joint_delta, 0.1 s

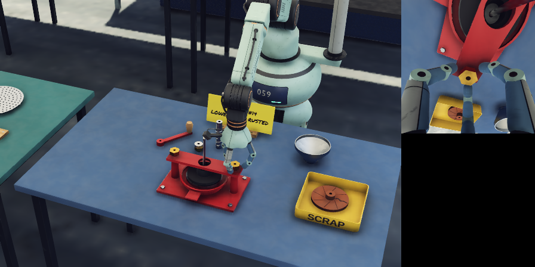R joints -3 52 68 -1 54 -169, 625 37 903, 0 -1 -100, -99 12 0, 43, tips 0 -30 147, 26 15 146, -26 14 146. Torso joints 308. Base. Camera 2041 475 2047, -77 -30 -57, -36 93 0

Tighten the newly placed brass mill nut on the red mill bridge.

R500502496499504506497t500506500i495498500m505498500 B500500500
